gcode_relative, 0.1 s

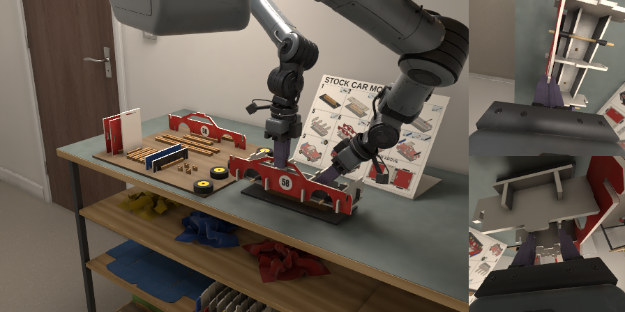R 403 17 93, -26 59 -76, -91 -40 0, 46. L 304 83 131, -1 1 -100, 91 41 -1, 4. Base. Camera -360 -893 610, 44 82 -37, 88 -47 0

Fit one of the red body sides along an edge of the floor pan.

T2 G91 G1 X0.0 Y0.0 Z0.0 A0.0 B0.0 C0.0 S18.3
